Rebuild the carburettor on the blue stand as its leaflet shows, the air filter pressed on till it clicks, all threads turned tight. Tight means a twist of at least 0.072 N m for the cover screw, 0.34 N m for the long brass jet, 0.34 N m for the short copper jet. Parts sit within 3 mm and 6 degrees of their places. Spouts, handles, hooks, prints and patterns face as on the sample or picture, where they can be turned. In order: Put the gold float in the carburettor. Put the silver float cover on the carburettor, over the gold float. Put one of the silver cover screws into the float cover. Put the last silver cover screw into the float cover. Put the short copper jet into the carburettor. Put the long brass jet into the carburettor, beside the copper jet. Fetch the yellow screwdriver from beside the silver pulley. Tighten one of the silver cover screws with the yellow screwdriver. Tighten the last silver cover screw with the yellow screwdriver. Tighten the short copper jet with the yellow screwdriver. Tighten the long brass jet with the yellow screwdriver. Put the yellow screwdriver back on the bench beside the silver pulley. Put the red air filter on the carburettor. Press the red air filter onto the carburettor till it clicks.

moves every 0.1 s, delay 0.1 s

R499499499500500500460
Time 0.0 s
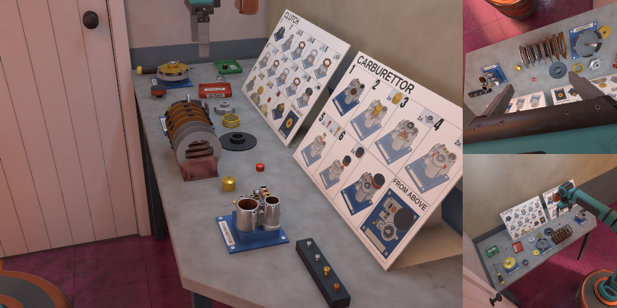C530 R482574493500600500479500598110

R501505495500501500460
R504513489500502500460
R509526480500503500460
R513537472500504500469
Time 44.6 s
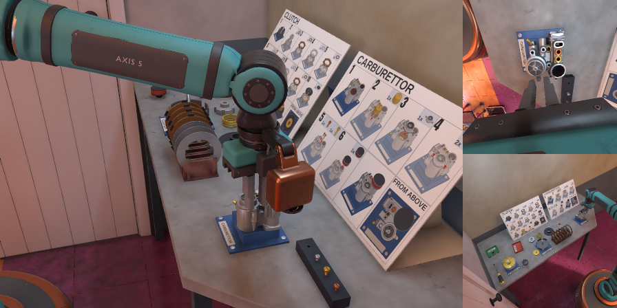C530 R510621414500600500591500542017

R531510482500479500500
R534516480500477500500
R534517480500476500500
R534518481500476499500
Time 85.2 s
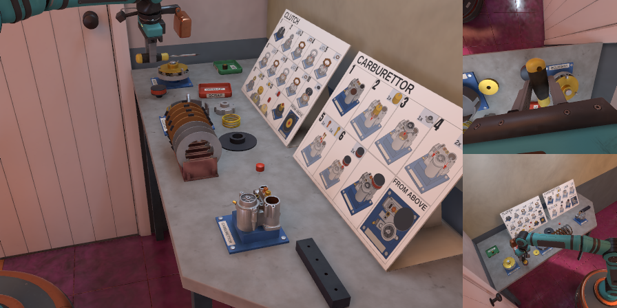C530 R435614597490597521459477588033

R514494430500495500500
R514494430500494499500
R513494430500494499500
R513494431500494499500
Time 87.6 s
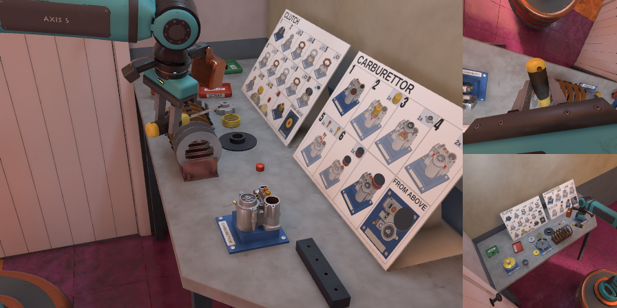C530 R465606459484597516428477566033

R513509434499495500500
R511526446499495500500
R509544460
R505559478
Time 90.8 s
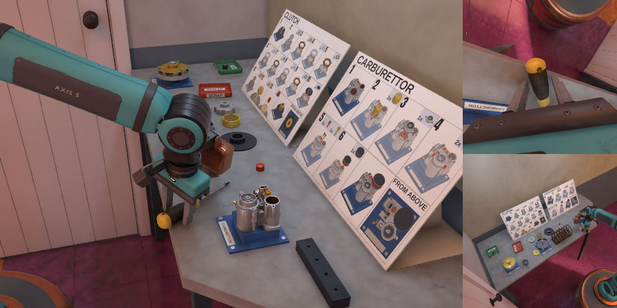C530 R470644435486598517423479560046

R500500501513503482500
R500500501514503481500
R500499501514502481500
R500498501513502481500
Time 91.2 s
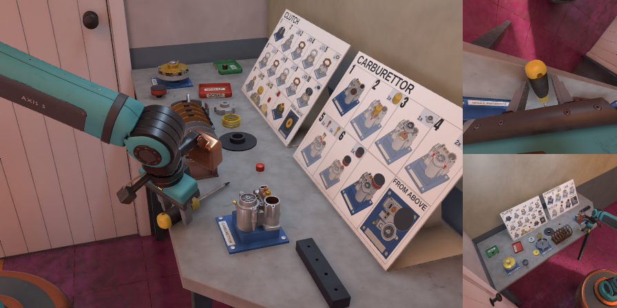C530 R471644435509594534421486560046

R500498501513503481500
R500498501513503481500
R500498501514503481500
R500498500514502482500
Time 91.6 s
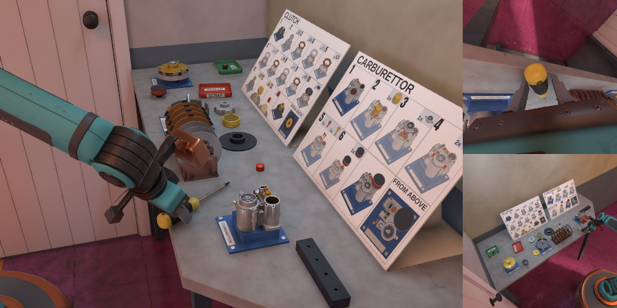C530 R471644436529583547421494561046

R500498500515502483500
R500498501515502483500
R500497501516502484500
R500497502517501484500
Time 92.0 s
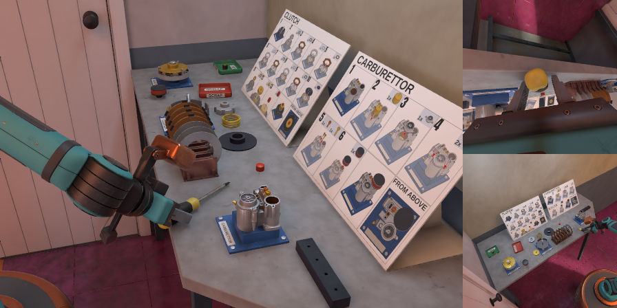C530 R471643436546566559422499562046

R500497501517500485500
R500498501518500485500
R500498501518500486500
R500498501518500486500
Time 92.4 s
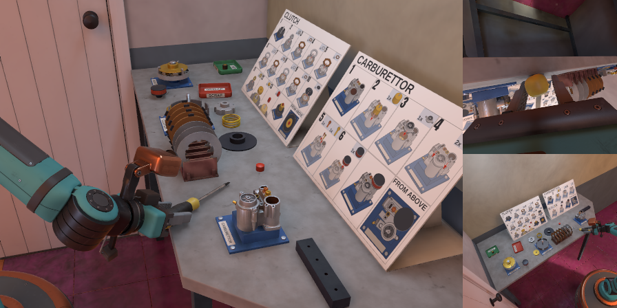C530 R471643436556544570422500562046

R500498500518500486500
R499498500518500485500
R499499499516500487500
R499499499514500488500
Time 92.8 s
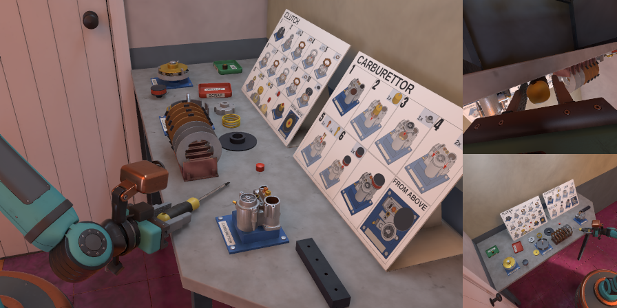C530 R472643436561522576422500562046

hold
R499499500505500496500
hold
hold
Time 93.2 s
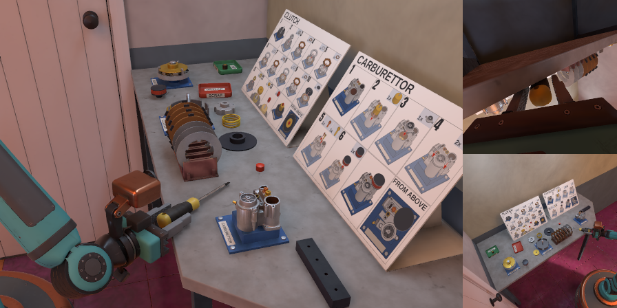C530 R472643436562506578422500563046

R499499501
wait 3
R499499502
hold
hold
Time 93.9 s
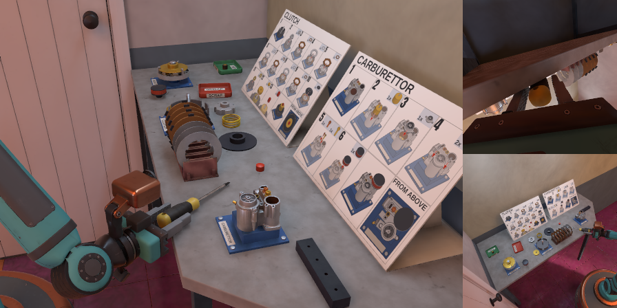C530 R472643436562506578422500562046

hold
hold
R499499500500500500460
R499499500500500500460
R499499500500500500460
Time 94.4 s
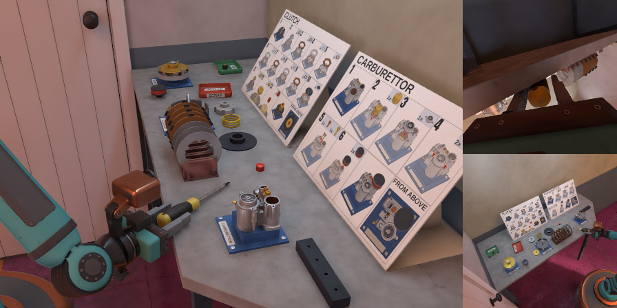C530 R472643436562506578422500562045

R499499500500500500490
R499499500500500500490
R499499500500500500490
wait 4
R499487501
R499474501499500500500
R500455500498499500500
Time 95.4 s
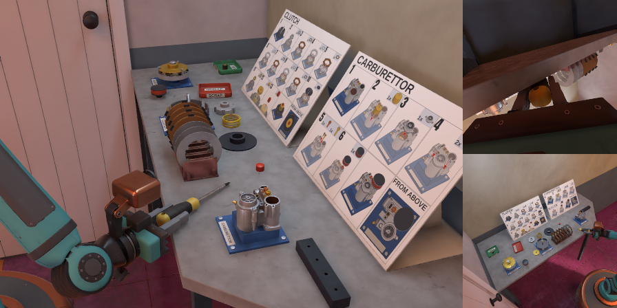C530 R472642436562506578422499562033

R501444499496498501500
R504438498492496504500
R506439498488494506500
R508446497484492508500
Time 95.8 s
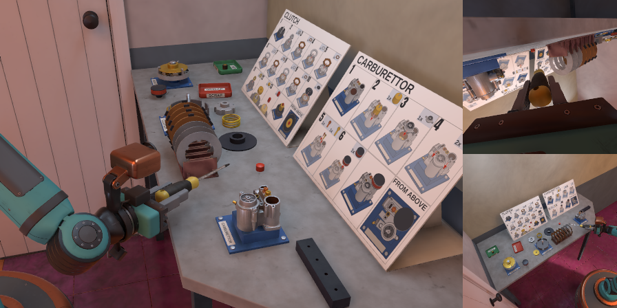C530 R472626436560511579420501560033

R508453496483491508500
R508459494482490509500
R508461494482490509500
R508462494482490509500
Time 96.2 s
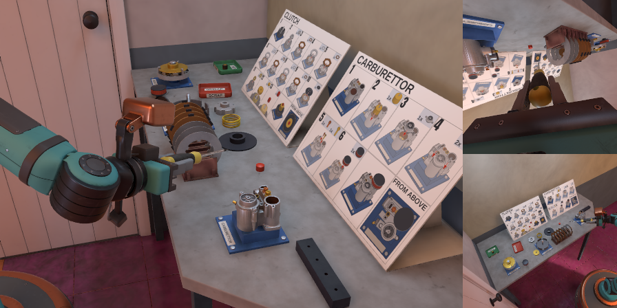C530 R475611435552529581415503553033

R509463494482489509500
R509465493482489508500
R510468492482488507500
R511471492482488505500
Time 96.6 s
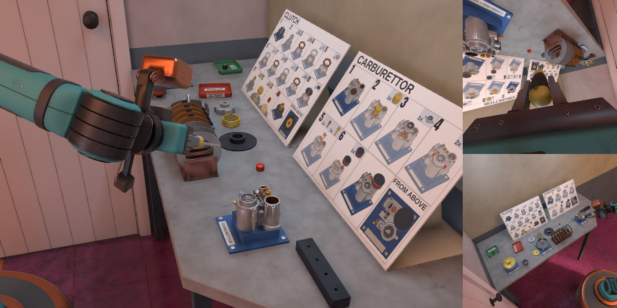C530 R478598433535554577408504540033

R512474492482486504500
R514478492482486503500
R514480491482485502500
R515482490483485501500
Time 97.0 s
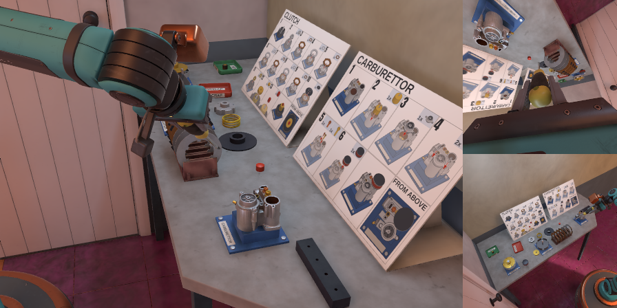C530 R482590430523569569404505527033

R515484490483484500500
R516486490484484499500
R517488490484484499500
R517488489484484498500
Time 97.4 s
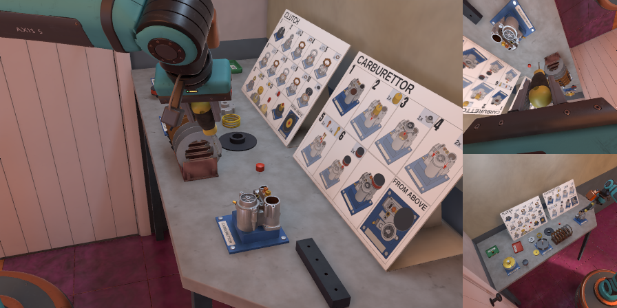C530 R488584426509584554400508505033

R517489489484483498500
R517490489484483497500
R518491489484483497500
R518491489484483497500
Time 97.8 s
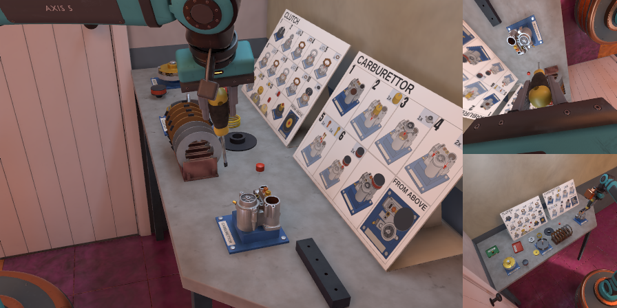C530 R494581422502592539402509484033

R519491489484483498500
R519491489484483498500
R519491488484483498500
R519494488484483497500
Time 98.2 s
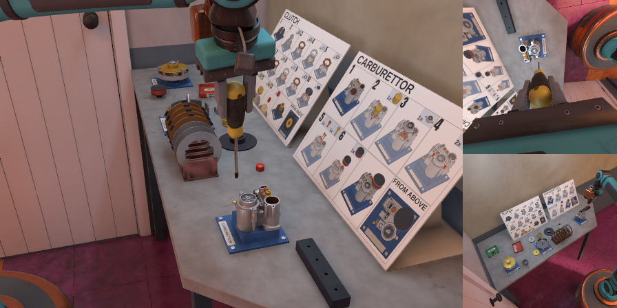C530 R501578418499598521407507463033

R518498489485484497500
R514508492488487498500
R509515495492492499500
R503515498496496499500
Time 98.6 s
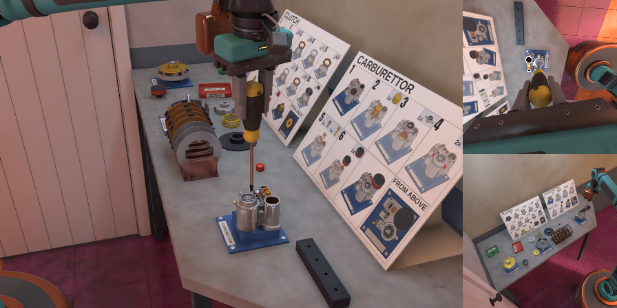C530 R507578415500600504416502446033

hold
hold
hold
hold
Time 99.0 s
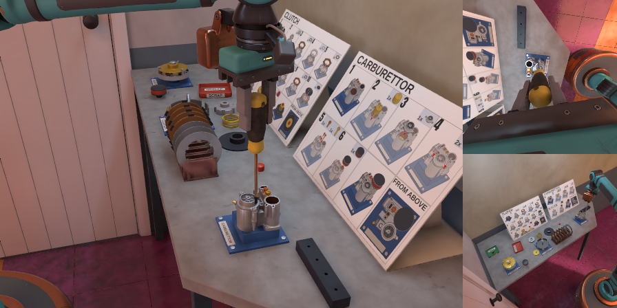C530 R508582414500600500418500442033

R498502500
R497505499
R497508499500500501500
R498507499
R499505500
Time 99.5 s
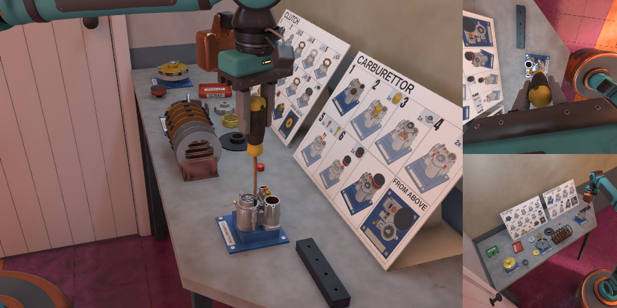C530 R508584414500600500418500443033

hold
hold
R499500501
R499498500500498500500
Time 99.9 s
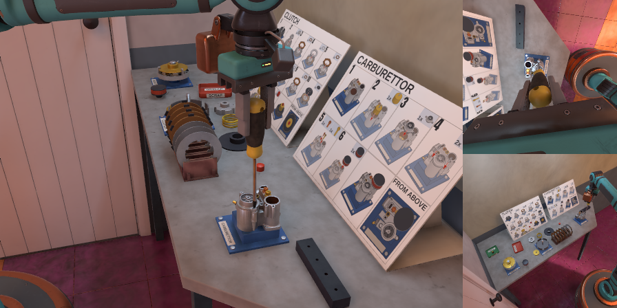C530 R508584413500600500418500443033

R499497500500489500500
R499497500500478500500
R500497500500470500500
R500498500499469500500
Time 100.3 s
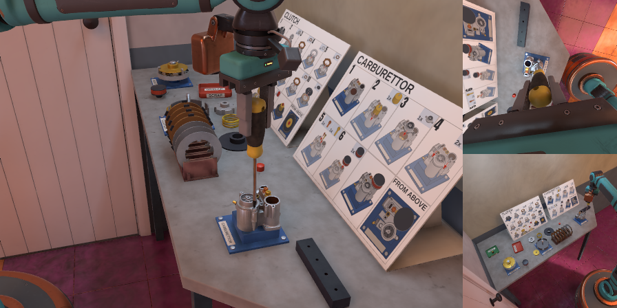C530 R508584413500600500428500431033

R500499499499477500500
R499500500
R499502500
R499503500
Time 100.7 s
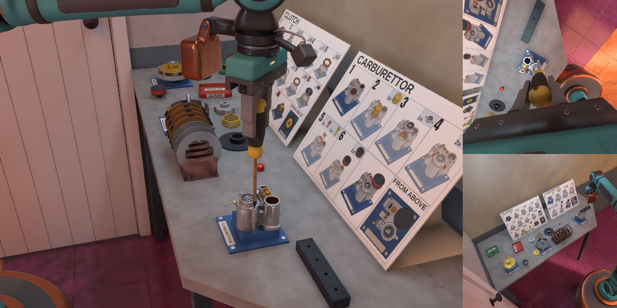C530 R508584413500600500447499415033

R499503500
hold
hold
R498501501500520500500
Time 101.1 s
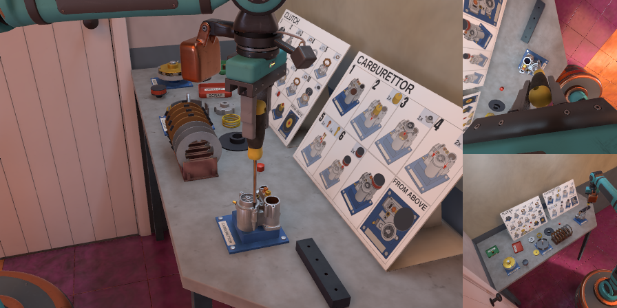C530 R508585413500600500447500415033

R498501502500540500500
R497501503500557500500
R498501503500562500500
R498501503500563500500
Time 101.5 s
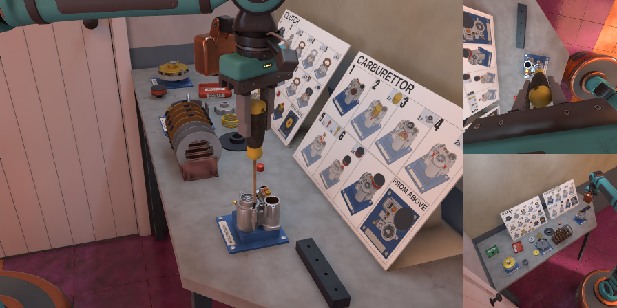C530 R508585413500600499416499445033

R498501503500563499500
R499501503500562499500
R499501503500562499500
R500501503500562499500
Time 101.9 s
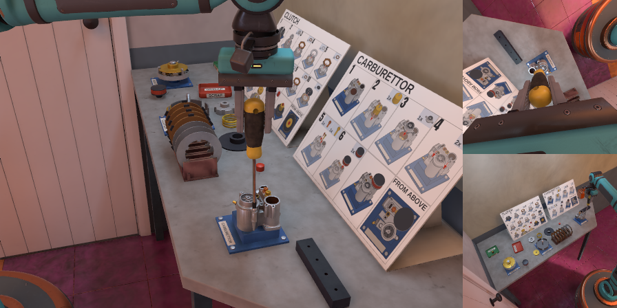C530 R508585414499600500401500514033

R501501503500563499500
R501501503500563499500
R502501502500563499500
R502501502500563499500
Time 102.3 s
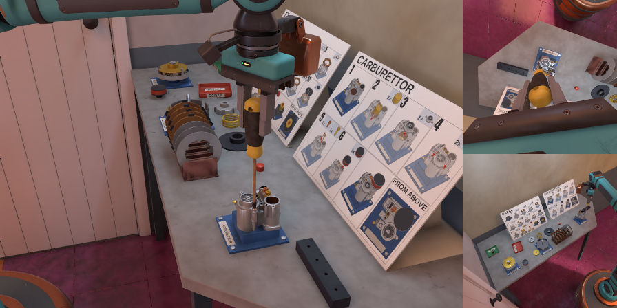C530 R508585415499600500435499576033

R502501502499562499500
R502501501499562500500
R502501501499562500500
R502501500500563499500
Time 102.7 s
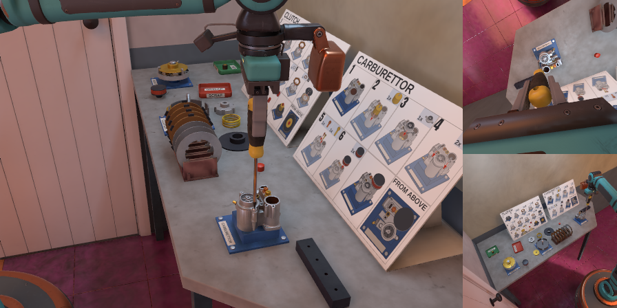C530 R509585415499600500501500600033

R501501500499559499500
R500498500499541499500
R500496500499517500500
R499496501500486500500
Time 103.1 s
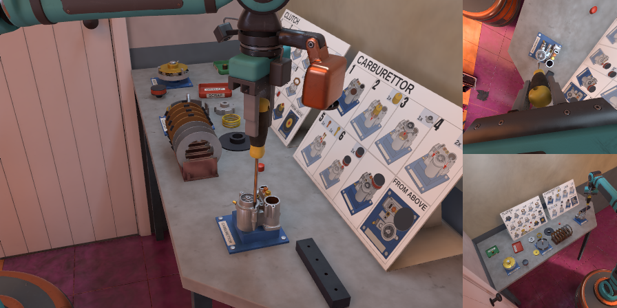C530 R510585415500600500558500581033

R497496502500462500500
R496497502500446499500
R496497502500440499500
R496497501501439499500
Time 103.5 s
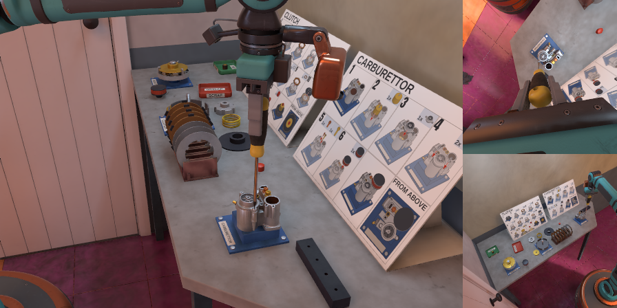C530 R510584415499600500529501596033

R497499500501439500500
R497499499500439500500
R496499499500439500500
R496498499500439500500
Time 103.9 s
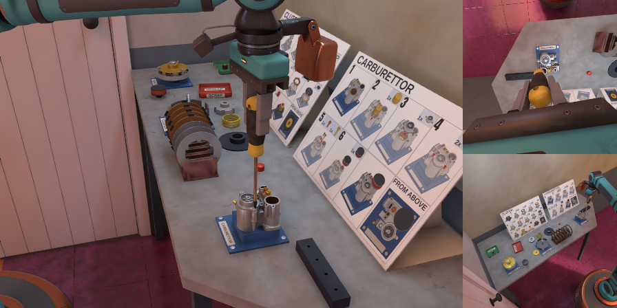C530 R509584415500600500451500587033

R497498499500439500500
R498498499500439500500
R498498498500439500500
R498498498500439501500
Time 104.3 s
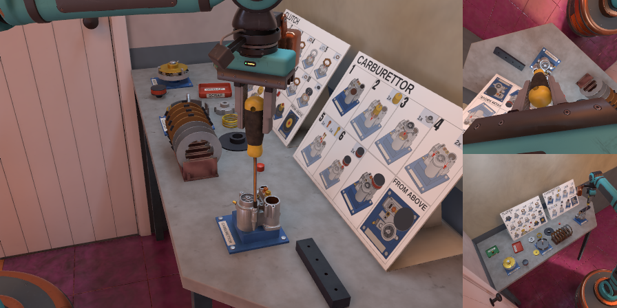C530 R508584415500600500406500534033

R498498498500439501500
R500499498500439501500
R500499498500439500500
R500499498500439500500
